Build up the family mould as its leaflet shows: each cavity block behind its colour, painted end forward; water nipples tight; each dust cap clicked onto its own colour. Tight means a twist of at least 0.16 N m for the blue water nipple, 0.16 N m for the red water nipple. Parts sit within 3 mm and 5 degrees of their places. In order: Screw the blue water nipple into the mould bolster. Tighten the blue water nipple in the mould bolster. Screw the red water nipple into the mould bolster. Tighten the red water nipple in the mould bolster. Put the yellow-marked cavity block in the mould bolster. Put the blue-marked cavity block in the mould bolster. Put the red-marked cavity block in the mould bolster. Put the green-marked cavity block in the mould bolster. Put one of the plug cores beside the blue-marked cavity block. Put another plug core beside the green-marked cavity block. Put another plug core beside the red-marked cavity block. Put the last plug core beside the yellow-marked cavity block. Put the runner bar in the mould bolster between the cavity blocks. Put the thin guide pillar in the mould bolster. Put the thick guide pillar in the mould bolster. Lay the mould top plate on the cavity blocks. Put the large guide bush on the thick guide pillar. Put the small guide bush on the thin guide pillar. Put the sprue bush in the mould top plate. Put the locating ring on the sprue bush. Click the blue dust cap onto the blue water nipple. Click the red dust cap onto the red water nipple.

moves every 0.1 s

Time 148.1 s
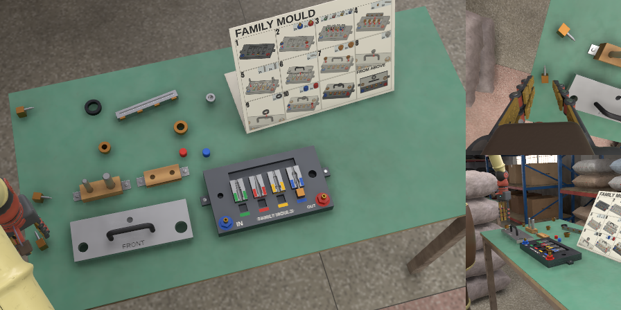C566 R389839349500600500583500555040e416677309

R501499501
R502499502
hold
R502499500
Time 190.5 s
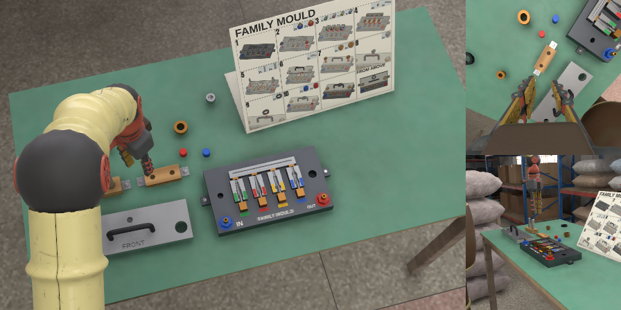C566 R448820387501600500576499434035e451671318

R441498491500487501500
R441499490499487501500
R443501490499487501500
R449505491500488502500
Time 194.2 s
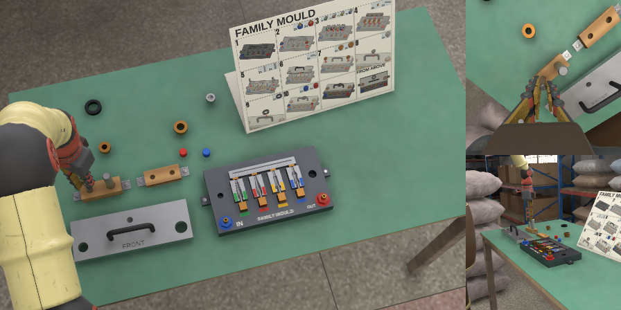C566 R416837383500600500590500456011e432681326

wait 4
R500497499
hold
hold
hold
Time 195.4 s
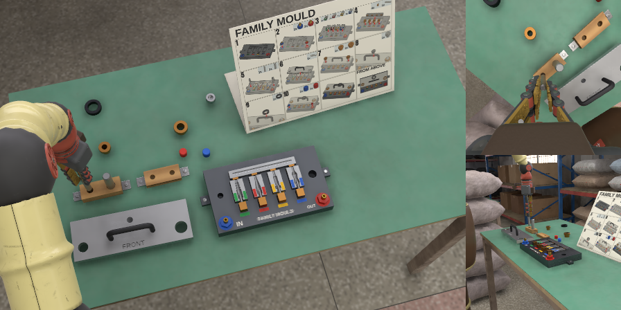C566 R416827383500600500590500456011e434675320

R520447499500495500500
R535454498499491500500
R549469497499488500500
R558485498500486499500
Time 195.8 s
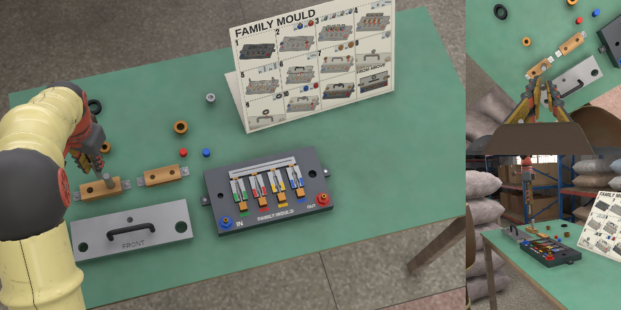C566 R430808382499600500595501467011e443664309

R562495497500485499500
R562498497499485499500
R562499496500484499500
R562499496500484498500
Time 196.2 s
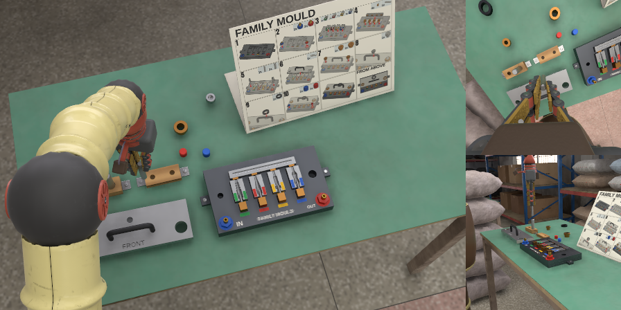C566 R456807381498600500599502490011e454663307

R562499495500485498500
R562500496500485499500
R561508496500485499500
R557518497500486498500
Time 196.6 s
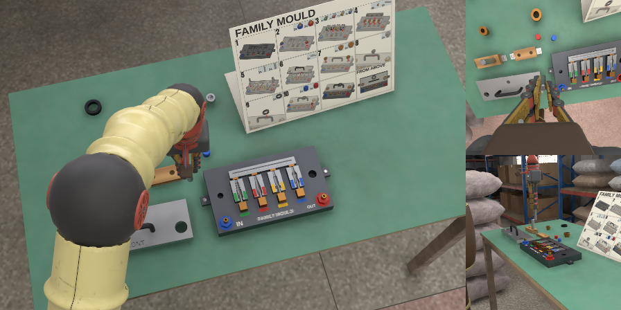C566 R483808379499600500599501512011e465665308

R543533497500489498500
R529543497500492498500
R514540497
R505528498501499499500
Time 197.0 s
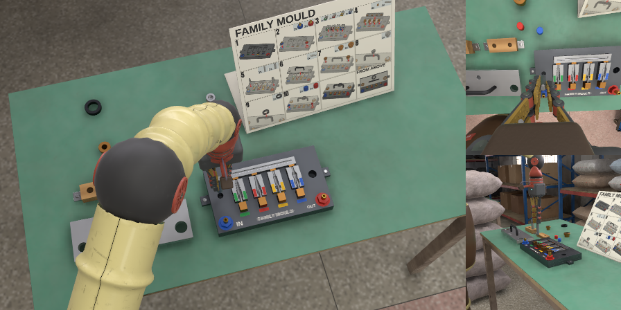C566 R496825379500600499597501524011e474674317

R500513498
R500503497
R500499498
hold
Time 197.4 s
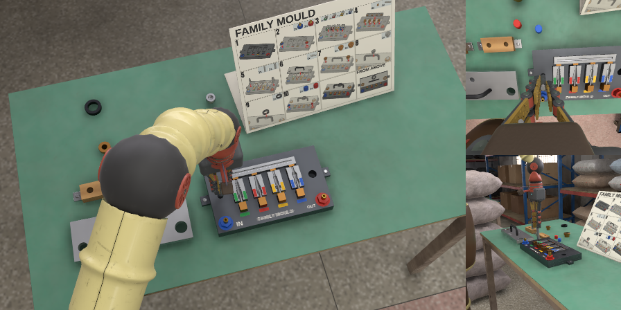C566 R497828378500600500597500524011e475676319

hold
hold
hold
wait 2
R499503499
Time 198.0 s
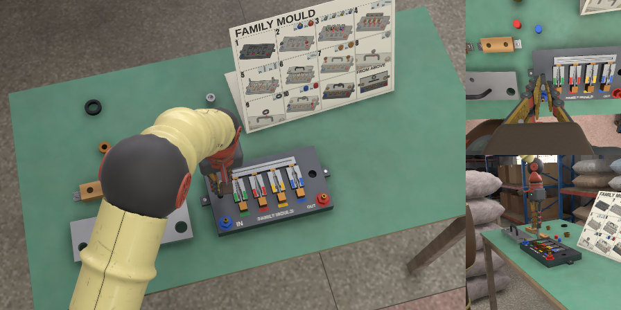C566 R497828379500600500597500524011e475676319

R499508499
R499510499
R500509499
R500511499
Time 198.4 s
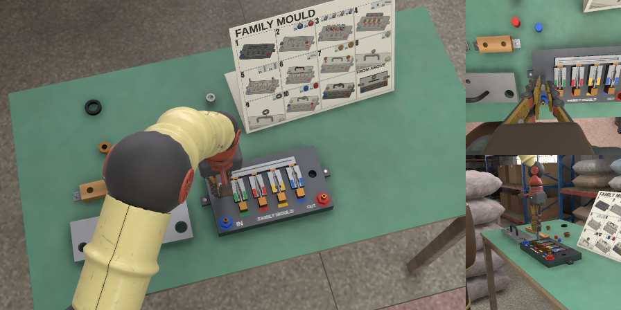C566 R496833379500600499597500524011e475679322

R500512499
R500507499
hold
hold
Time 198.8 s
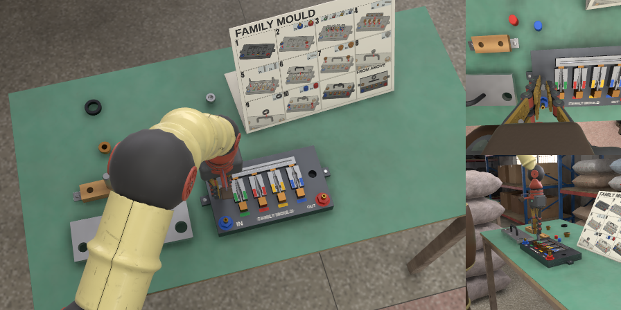C566 R496836379500600499597500524011e476681323

R499501499500500499513
Re502499506
hold
hold
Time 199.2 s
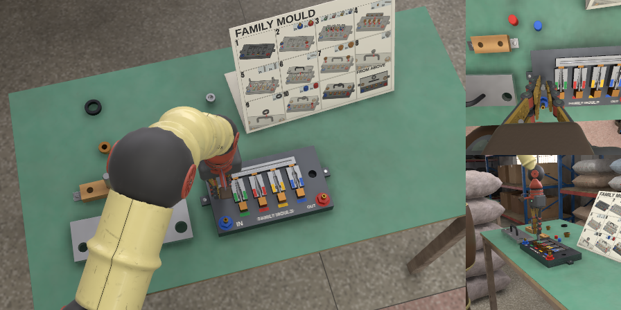C566 R496837379501600499597499524013e476680324

R500500498
hold
hold
hold
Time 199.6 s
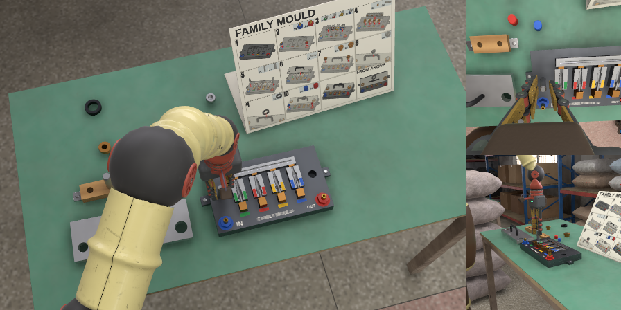C566 R496837379501600499597499524024e476680324

hold
hold
R500486499
R497473499501500500517
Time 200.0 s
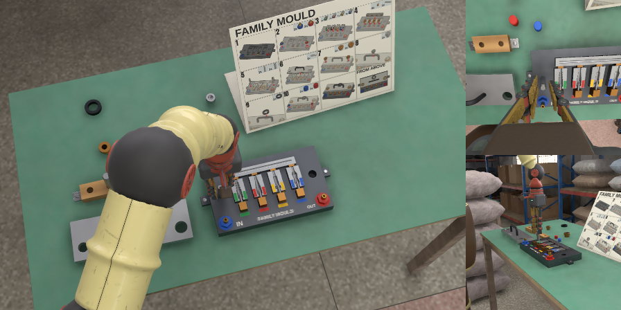C566 R496834379501600500597499524024e476679323

R483463500
R467462501
R450471505
R439486506499499501500
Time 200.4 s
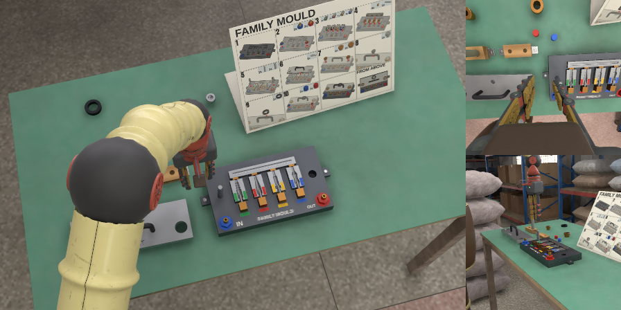C566 R480821380502600501597498524041e467670316

R434495506
R434498506
R434499505
R434499504
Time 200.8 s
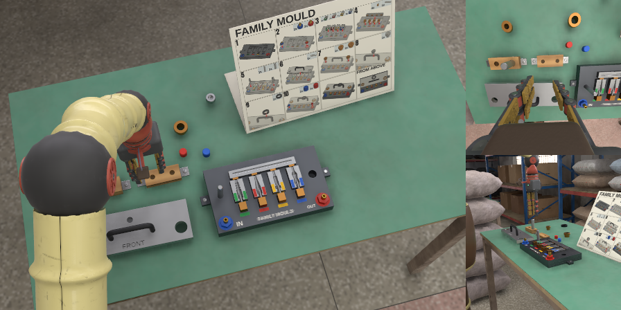C566 R452820384502600500597499525041e453670317

R435499504
R440501504
R456507503
R474512502
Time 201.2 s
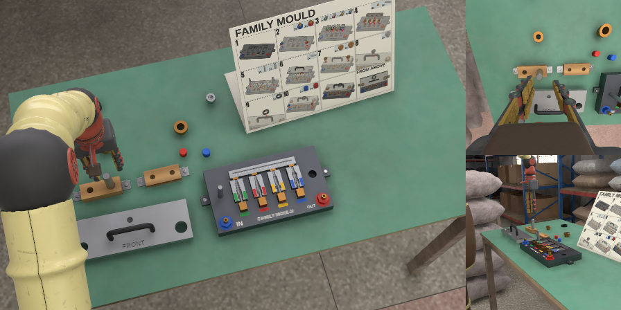C566 R430823386502600500597499525041e441672319

R489509500
hold
hold
hold
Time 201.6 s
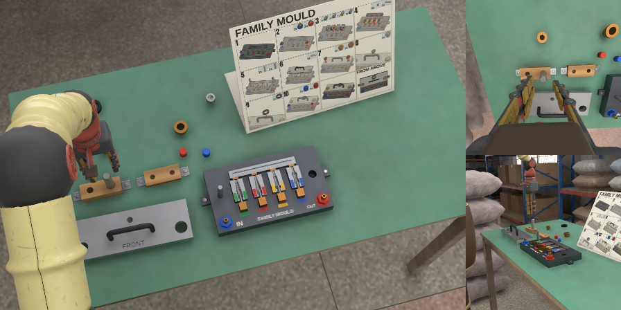C566 R428824386501600500597500525041e440674321

hold
R499507500
R500516500
R500521499
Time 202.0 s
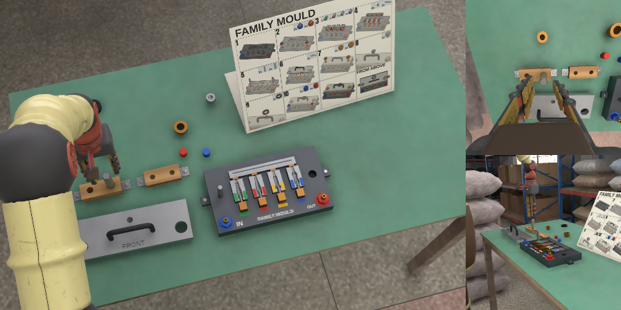C566 R428829386500600499597500525041e440676323

R500519499
R500517499
R500514499
R500508499
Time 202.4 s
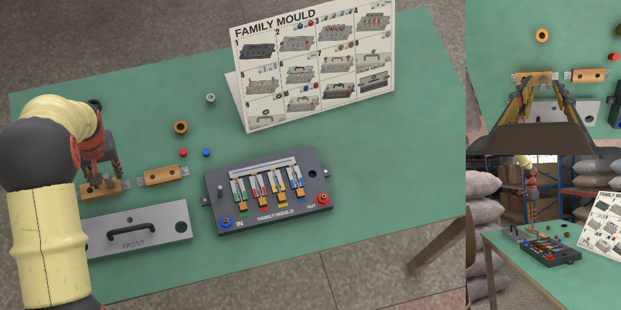C566 R428836387500600499597500525041e439681328

hold
hold
R500498498501501501468
hold
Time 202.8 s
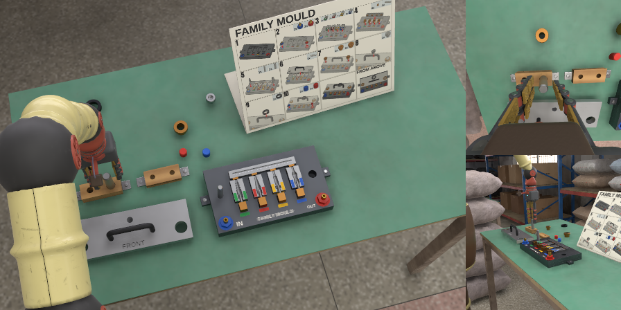C566 R428837387499600500597500524041e439681328

R500498498500500500500
R500498499
hold
hold
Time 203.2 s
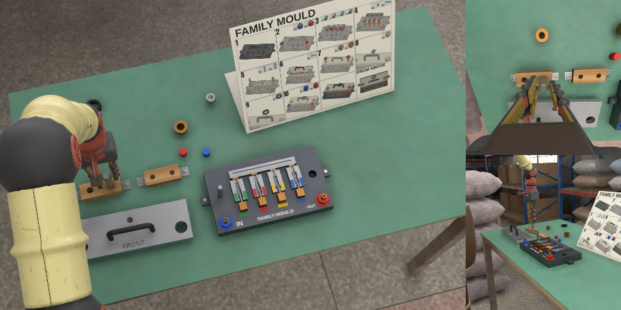C566 R428837387500600500597500524021e439681328

hold
hold
hold
hold
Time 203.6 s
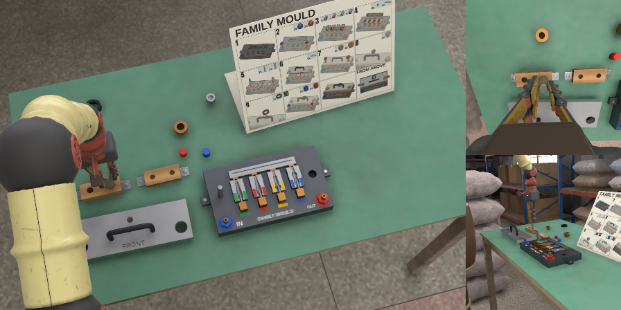C566 R428837387500600500597500524018e439681328

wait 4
R500498498
hold
hold
hold
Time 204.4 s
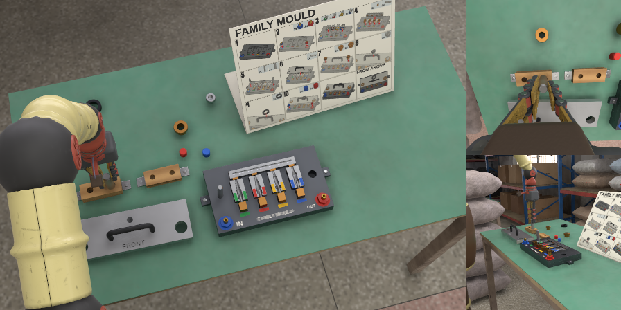C566 R428837386500600500597500524018e439681328

R500485499
R502473499
R515464499
R531465501
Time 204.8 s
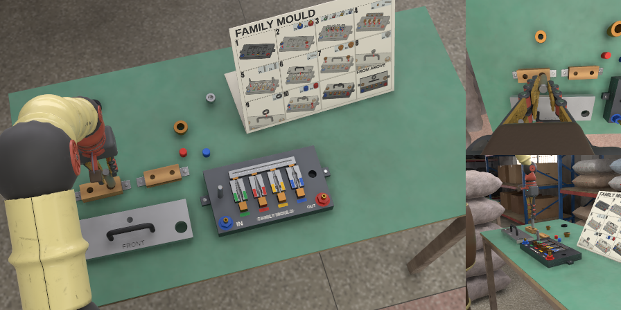C566 R431828386500600500597500524018e441676323

R549477503
R562491504
R567498504
R567498504
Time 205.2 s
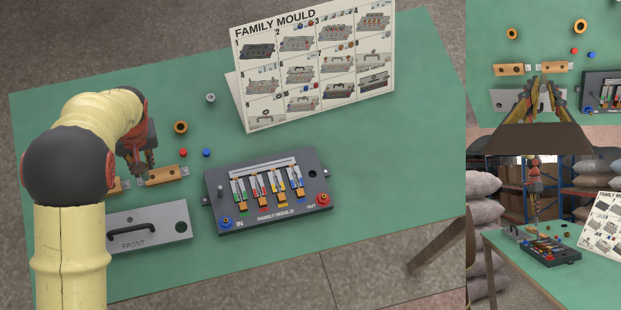C566 R455823388499600500597501524018e454673321

R566498503
R566498503
R566498503
R566498504
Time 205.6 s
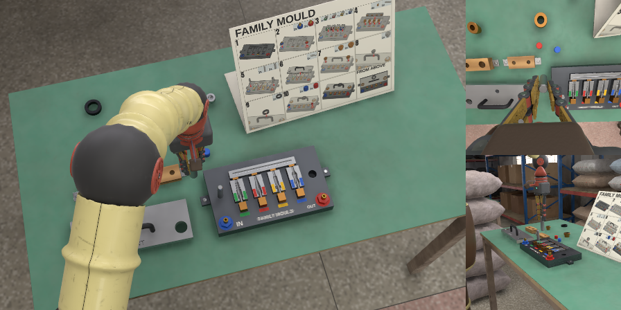C566 R484823389499600500597501524018e468675322

R566498504500500498500
R567499503
R567498503
R567498503
